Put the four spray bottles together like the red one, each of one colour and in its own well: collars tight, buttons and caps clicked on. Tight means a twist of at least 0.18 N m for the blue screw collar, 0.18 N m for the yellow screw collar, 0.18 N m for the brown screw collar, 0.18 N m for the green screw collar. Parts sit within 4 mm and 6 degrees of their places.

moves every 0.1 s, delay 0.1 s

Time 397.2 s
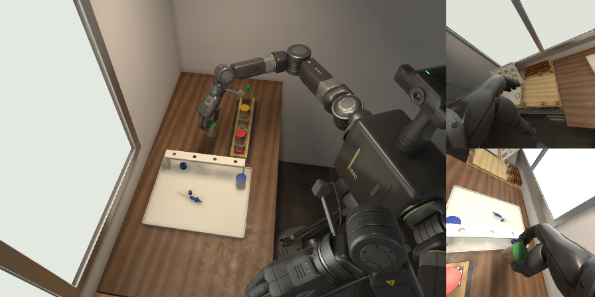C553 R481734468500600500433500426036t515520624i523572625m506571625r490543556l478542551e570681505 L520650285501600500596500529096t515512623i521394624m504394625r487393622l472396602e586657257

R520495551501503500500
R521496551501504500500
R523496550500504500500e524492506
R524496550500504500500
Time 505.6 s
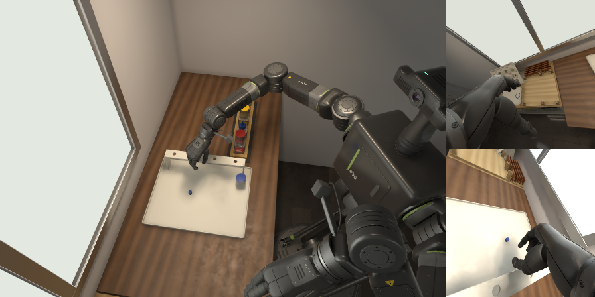C553 R466759422500600500429501429016t515525624i515569625m506544574r490540566l479539560e541697484 L520650284501600500596500529096t515512623i521394624m504394625r487393622l472396602e585658257

R480533473
R486534480500499501500
R491532487500499501500
R496524494e494510487
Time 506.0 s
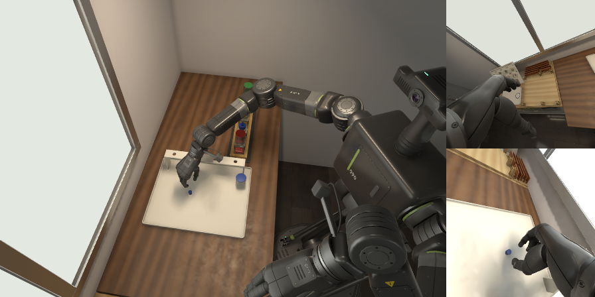C553 R458773411500600500431500428016t515525625i515569625m506544574r490540566l479539560e534705473 L520650284501600500596500529096t515512623i521394624m504394625r487393622l472396602e585658257

R498514498
R500506499
R501502500
hold
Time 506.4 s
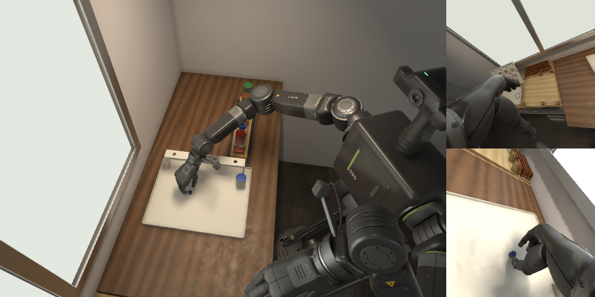C553 R457778410500600500431500428016t515525625i515569625m506544574r490540566l479539560e534707471 L520650284501600500596500529096t515512623i521394624m504394625r487393622l472396602e585658257

hold
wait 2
R502498500
hold
hold
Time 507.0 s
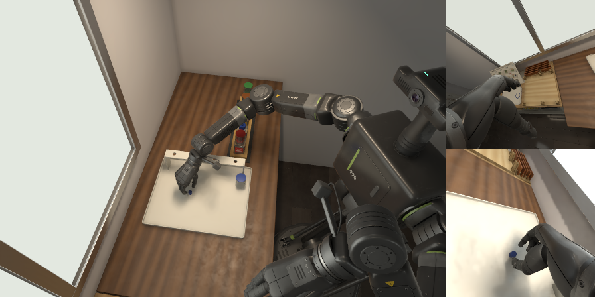C553 R457778410500600500431500428016t515525625i515569625m506544574r490540566l479539560e534706471 L520650284501600500596500529096t515512623i521394624m504394625r487393622l472396602e585658257

hold
R501502500
R501506500
R501510500
R501512500t500504500i500498500
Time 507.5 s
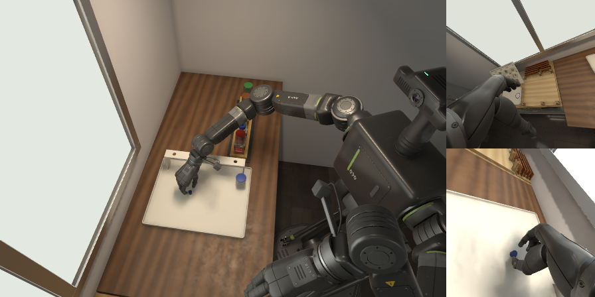C553 R458780410500600500431500428016t515525625i515569625m506544574r490540566l479539560e534708470 L520650284501600500596500529096t515512623i521394624m504394625r487393622l472396602e585658257

R501510500t500506500i500496500
R501506500t500506500
R501501500500499500500t500505500i500496500
Rt500505500i500496500
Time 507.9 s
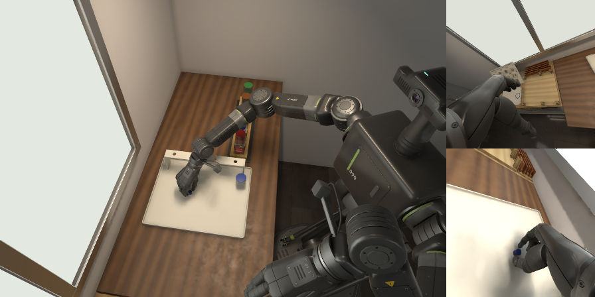C553 R457784410500600500431500428009t515531625i515566625m506544574r490540566l479539560e534710469 L520650284501600500596500529096t515512623i521394624m504394625r487393622l472396602e585658257

Rt500505500i500496500
R501499500500501500500t500505500i500496500
Rt500501500i500499500
Rt501505498i501495498m500500499l500500499
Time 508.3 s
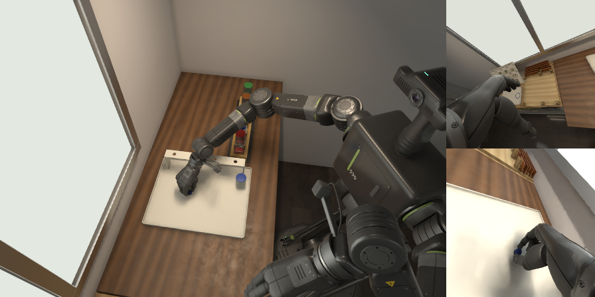C553 R458784410500600500431500428003t515535625i515563626m506544574r490540566l479539560e534710469 L520650284501600500596500529096t515512623i521394624m504394625r487393622l472396602e585658257

Rt501510496i501490497m500500497r500500497l500500497
Rt501513495i501488496l501500497
R501498500t501512496m500500497r500500497
R502493500i502488496m500500497r500500497l501501498
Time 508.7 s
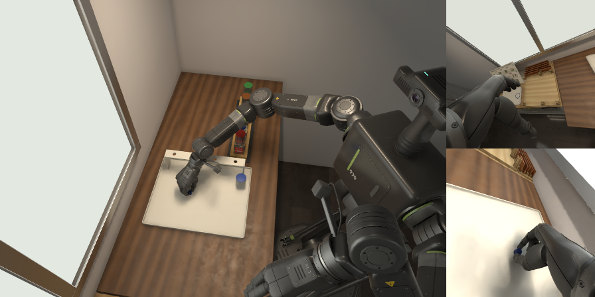C553 R458784410500600500431500428001t515536624i515562625m506544571r490540563l479539557e534710469 L520650284501600500596500529096t515512623i521394624m504394625r487393622l472396602e585658257

R502486501500499500500m500500497l500500498
R504473504500498500500m500500497r500500497l500500498
R507463508500496500500m500500497r500500497l500500498
R512455515500493500500
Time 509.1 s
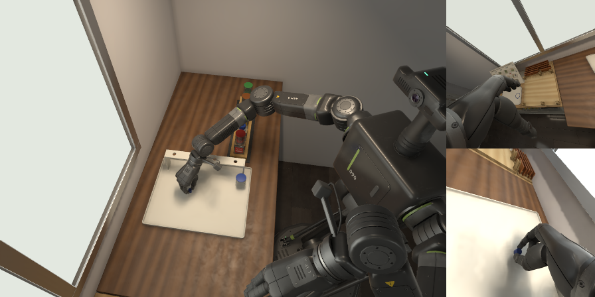C553 R458777411500600500432500426002t515536624i515561625m506544568r491540560l479540554e535705474 L520650284501600500596500529096t515512623i521394624m504394625r487393622l472396602e585658257

R518455521500490500500m500500497r500501498l500501498e513478526
R523457528500487500500
R527463533500485499500
R529469536500483499500m500501498r499501499l500501499
